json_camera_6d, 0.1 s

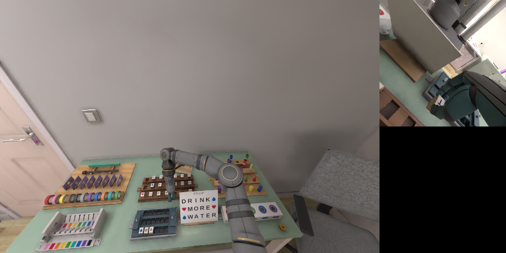R -88 354 651, 0 85 53, 8 53 -84, 17, tips 13 25 104, 18 54 105, 3 54 105. Base. Camera 723, 0 -85 -53
{"arm": {"position": [-0.088, 0.354, 0.651], "rotation": [0.997, -0.042, 0.063, 0.076, 0.532, -0.844], "gripper": 0.017, "thumb": [0.013, 0.025, 0.104], "index": [0.018, 0.054, 0.105], "middle": [0.003, 0.054, 0.105]}, "base": [0.000, 0.000, 0.000]}

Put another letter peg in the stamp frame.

{"arm": {"position": [-0.124, 0.389, 0.594], "rotation": [0.997, -0.040, 0.063, 0.075, 0.529, -0.845], "gripper": 0.002, "thumb": [0.015, 0.044, 0.098], "index": [0.017, 0.041, 0.101], "middle": [0.003, 0.047, 0.102]}, "base": [0.000, 0.000, 0.000]}
